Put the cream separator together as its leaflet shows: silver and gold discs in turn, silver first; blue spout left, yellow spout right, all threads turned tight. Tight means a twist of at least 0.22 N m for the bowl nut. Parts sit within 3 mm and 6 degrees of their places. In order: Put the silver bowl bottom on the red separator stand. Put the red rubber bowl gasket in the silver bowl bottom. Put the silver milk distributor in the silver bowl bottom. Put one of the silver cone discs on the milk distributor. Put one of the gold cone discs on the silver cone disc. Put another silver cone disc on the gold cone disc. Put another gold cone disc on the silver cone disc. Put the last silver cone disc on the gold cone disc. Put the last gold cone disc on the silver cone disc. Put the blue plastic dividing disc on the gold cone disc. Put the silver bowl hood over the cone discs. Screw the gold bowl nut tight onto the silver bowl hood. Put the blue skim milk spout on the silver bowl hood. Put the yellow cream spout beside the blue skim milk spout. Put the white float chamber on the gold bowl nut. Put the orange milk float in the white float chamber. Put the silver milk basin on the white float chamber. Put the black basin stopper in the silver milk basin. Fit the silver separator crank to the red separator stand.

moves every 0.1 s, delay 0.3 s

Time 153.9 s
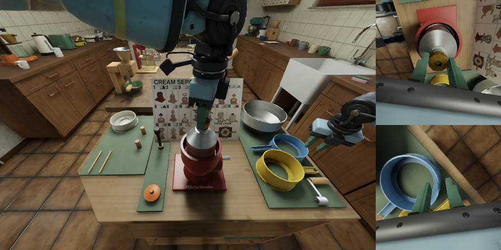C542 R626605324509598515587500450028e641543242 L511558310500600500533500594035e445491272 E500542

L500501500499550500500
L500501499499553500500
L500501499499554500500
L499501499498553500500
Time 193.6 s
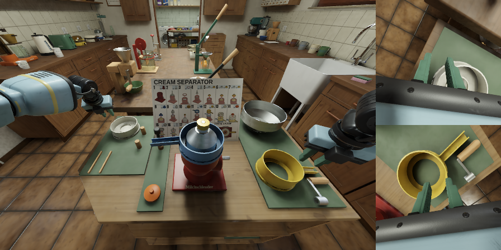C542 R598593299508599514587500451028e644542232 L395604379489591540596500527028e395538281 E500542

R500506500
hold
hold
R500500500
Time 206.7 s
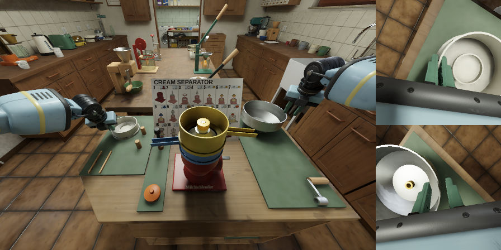C542 R620591365514597521583500444028e615538276 L402614365489590541596500527004e384538273 E500542

L513453492e501474495
L520454489499500501500
L524457486499500501500
L529463482
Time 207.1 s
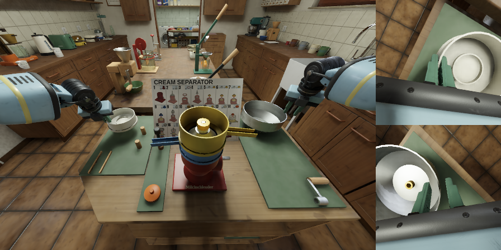C542 R620591365514597521583500444028e615538276 L404596363488590542596501526004e383528270 E500542

L533467480499500501500
L536470479e506488500
L538472478500500501500
L538474478500500501500
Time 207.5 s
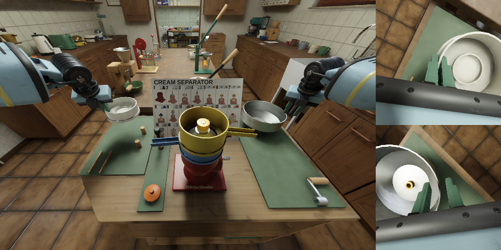C542 R620591365514597521583500444028e615538276 L415579356487590541596502526004e384519268 E500542

L538474478499500501500
R501500500 L538474477
L538474477499500501500e516488505
L538474477e518488506
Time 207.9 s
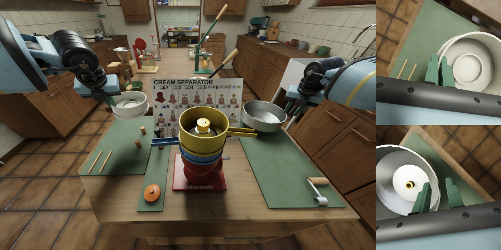C542 R620591365514597521583500444028e615538276 L432566347485590541596504526004e388513269 E500542

L538475478500500501500e519491508
L539473478500500501500e521491509
L538474478499500501500
L538474478
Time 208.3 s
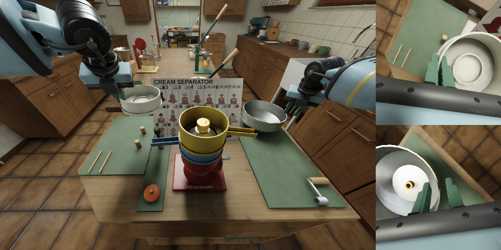C542 R620591365514597521583500444028e615538276 L449554336484590540596506526004e396507271 E500542

L538474478500500501500
L538473477500500501500
L538474477499500501500
L539476477
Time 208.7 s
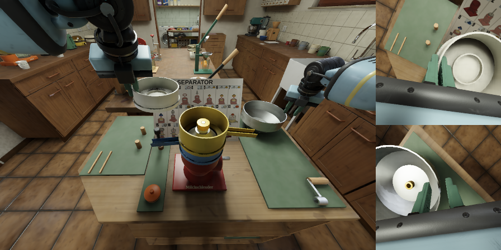C542 R620592365514597521583500444028e615538276 L466543326482590539596508526004e408501273 E500542

L539480477500500501500
L538493477e534487496
L536506479500500501500
L524518486
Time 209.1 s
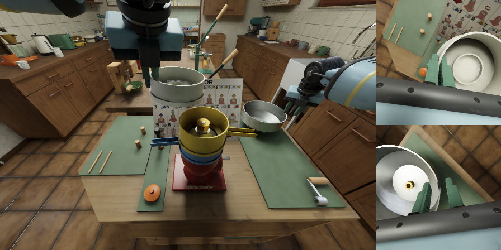C542 R620592365514597521583500444028e615538276 L483532316481590539596509526004e423493272 E500542

L513524493
L504522497
L501514499
L500509499
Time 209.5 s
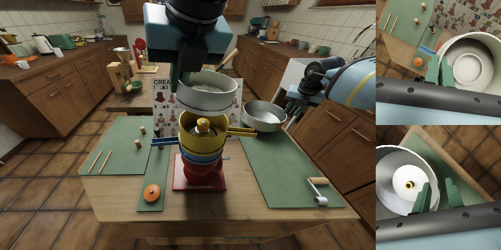C542 R620591365514597521583500444028e615538276 L495536308479590539596511527004e432492273 E500542

L501507499
L500504500
hold
hold
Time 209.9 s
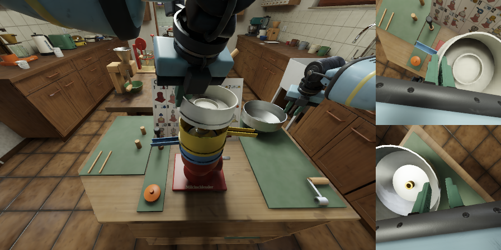C542 R620591365514597521583500444028e615538276 L496542308479590538596511526004e432494275 E500542

L500500500
L500501500
L500505499
L500509498
L500510499
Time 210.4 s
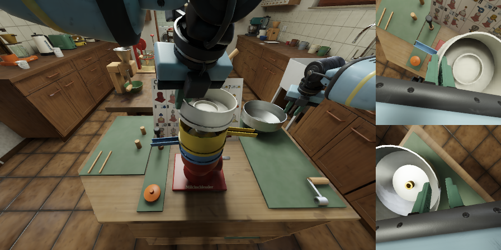C542 R620591365514597521583500444028e615538276 L496543308480590538596511526004e432494275 E500542

L500509500
L499505499
L497502499
L497501499500501499500
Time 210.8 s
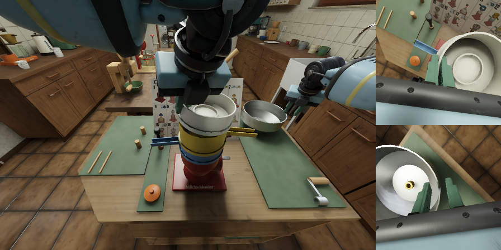C542 R620591365514597521583500444028e615538276 L496547307479590538596511526004e432496276 E500542

L499502499500501498500
L499503500500500497500
L499503500501500497500
L500503500501500497500
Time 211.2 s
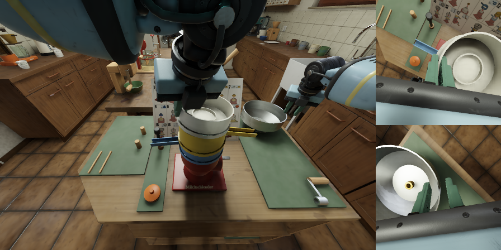C542 R620591365514597521583500444028e615538276 L495548307481590539596510526004e430496276 E500542

L500503499
L499503500500500498500
L500503500500500498500e495506504
L500503500501500498500e496509506
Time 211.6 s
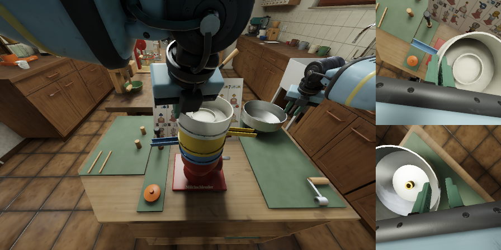C542 R620591365514597521583500444028e615538276 L495549307484591539596505526004e428497276 E500542

L500504500501500498500e497508505
L500504500e497506504
L500503500500500499500
hold
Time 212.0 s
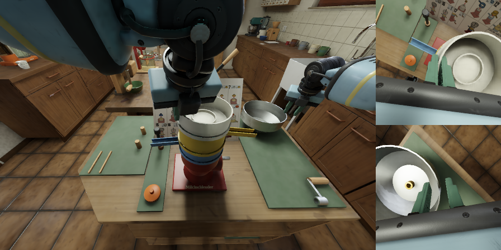C542 R620591365514597521583500444028e615538276 L495551307488591541597502526004e425500278 E500542

hold
hold
L500501500500500500520
hold
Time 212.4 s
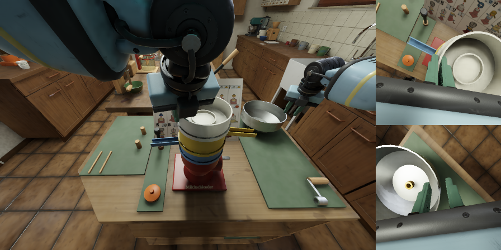C542 R620591365514597521583500444028e615538276 L495552307489591541597500526004e425501279 E500542

hold
hold
L500497500
L500491500
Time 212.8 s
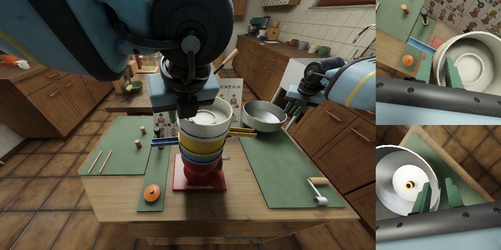C542 R620591365514597521583500444028e615538276 L495552307489591541597500526024e425501279 E500542

L500483500
L500477500
L497471497499498500500
L491465493499495500500
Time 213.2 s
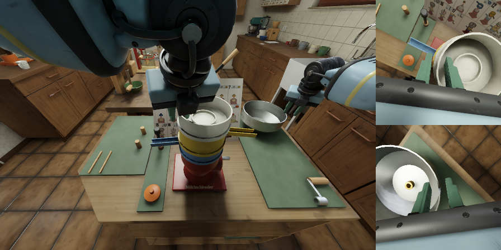C542 R620591365514597521583500444028e615538276 L495548307489591541597500526024e425500278 E500542

L483475488499493500500
L475498483499491500500
L472519480499491500500
L471532480499490500500e475506497
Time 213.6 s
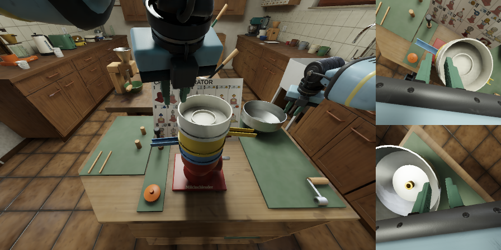C542 R620591365514597521583500444028e615538276 L491536304487591539595500532024e422495274 E500542

L474540481499490499500e478509499
L477544483498490499500e482512502
L480546485498490500506
L483548488498490500500
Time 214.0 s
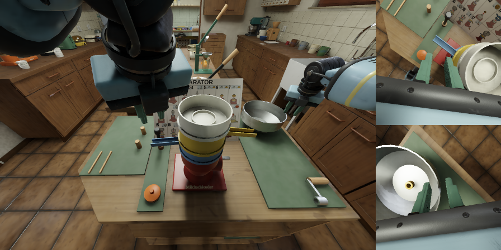C542 R620591365514597521583500444028e615538276 L479548295482592536589500545024e412497272 E500542

L487549490499489499500
L490550492499489499500
L493551494499490499500
L497552497499490499500e509524516
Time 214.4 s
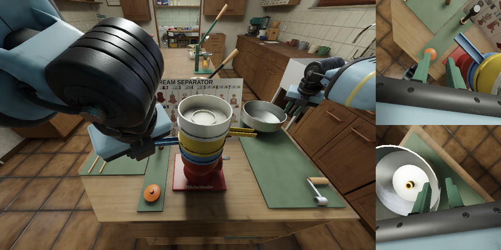C542 R620591365514597521583500444028e615538276 L472569290478593530581500559030e408505276 E500542

L499551499499490499500e511522515
L499549499499491499500
L500541499499493499500
L500530499499495499500
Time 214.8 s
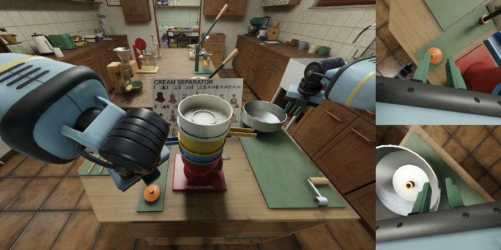C542 R620591365514597521583500444028e615538276 L470592288475593525570500571030e412515283 E500542

L500520499500497499500
L500513499
L500507500
hold
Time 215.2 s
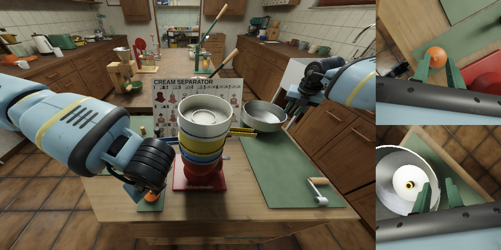C542 R620591365514597521583500444028e615538276 L470606288474594522564500577030e414524287 E500542

hold
hold
L501504498
L502509497500499501500
L502513498
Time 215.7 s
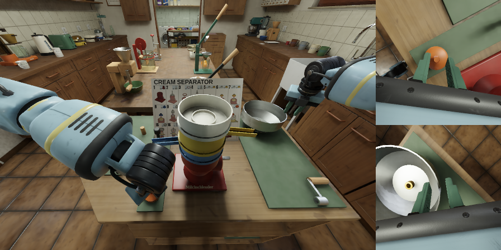C542 R620591365514597521583500444028e615538276 L470608288474594522564500577030e415525288 E500542

L501514499
L499512500
L499509500
hold
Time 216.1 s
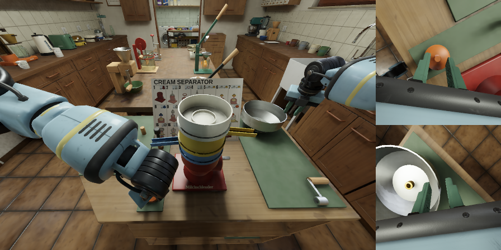C542 R620591365514597521583500444028e615538276 L470613287473594522563500578030e417529289 E500542

hold
hold
L500500500500500500494
hold
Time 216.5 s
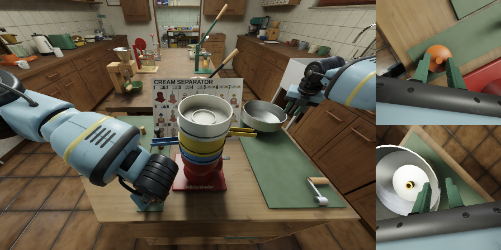C542 R620591365514597521583500444028e615538276 L470615287473594522563500578030e417530290 E500542

L500500500500500500494
hold
L500500500500500500494
Le501498500
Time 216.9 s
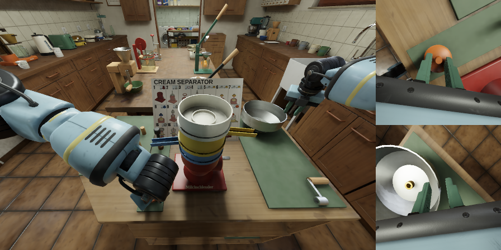C542 R620591365514597521583500444028e615538276 L470615287473594522563500578018e417530290 E500542

L500500500500500500495
hold
hold
hold
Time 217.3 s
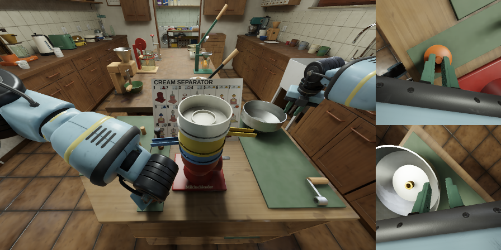C542 R620592365514597521583500444028e615538276 L470616287473594522563500578013e417531290 E500542

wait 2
L500492500
L500481500500501500500
L501468500500505500500e493477492
L501458501499508500500e490470488
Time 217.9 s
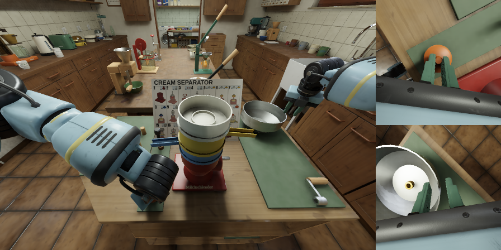C542 R620592365514597521583500444028e615538276 L470615287473594522563500578013e417530289 E500542

L501452501499510500500
L500449501500511500500
L500450501500511500500
L501450501500510500500
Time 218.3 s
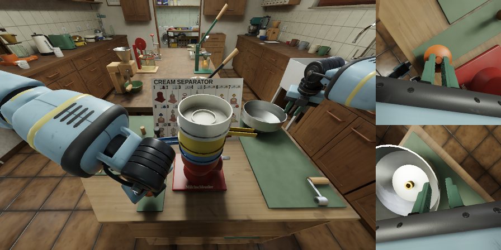C542 R620591365514597521583500444028e615538276 L470597287476594524571500570013e413518285 E500542

L501450501499510500500e489476481
L501449501499511500500
L503449502500511500500
L505450503500511500500
